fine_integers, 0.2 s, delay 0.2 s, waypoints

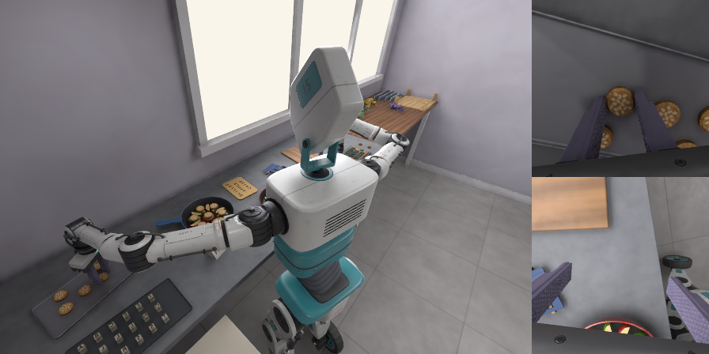R 389 -423 1038, 1 0 -100, -99 13 -1, 128. L 428 706 879, 6 9 -99, -78 63 1, 38. Base. Camera -372 480 1718, 69 -45 -57, -55 -84 0
38933,-42327,103770,-20688,23548,-68,12800,42796,70551,87854,-13082,27561,816,3826,0,0,0

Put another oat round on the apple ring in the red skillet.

38865,-42380,103769,-20707,23571,-67,12800,42808,70547,89268,-12976,27623,746,3446,2,0,1
